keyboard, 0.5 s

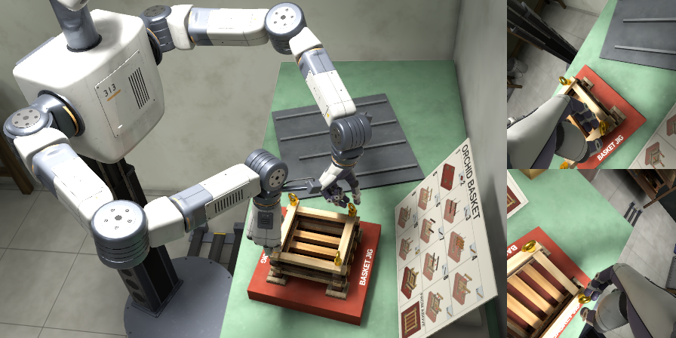R -71 989 768, 3 88 47, -19 47 -86, 18, tips 15 30 124, 23 63 125, 6 63 125, -9 39 65, -22 39 59. L 114 990 862, 38 88 -28, 78 -47 -41, 18, tips 15 -30 125, 24 -63 125, 6 -63 125, -10 -40 66, -22 -40 59. Base. Camera 1198, -9 70 71, 99 12 0

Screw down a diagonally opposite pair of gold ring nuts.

R> d1 f17 w5 q52 ring -1 1 0 L> d5 f17 s3 q52 x1
